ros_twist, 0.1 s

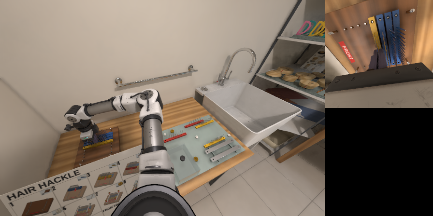R 678 313 841, 0 0 -100, 99 16 0, 2. Base. Camera 252 -15 1418, 74 -14 -66, -18 -98 0

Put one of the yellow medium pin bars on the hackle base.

twist: {linear: {x: 0.000, y: 0.000, z: 0.000}, angular: {x: 0.00, y: 0.00, z: 0.00}}
gripper: {position: 0.017}
cmd_vel: {linear: {x: 0.000, y: 0.000}, angular: {z: 0.00}}
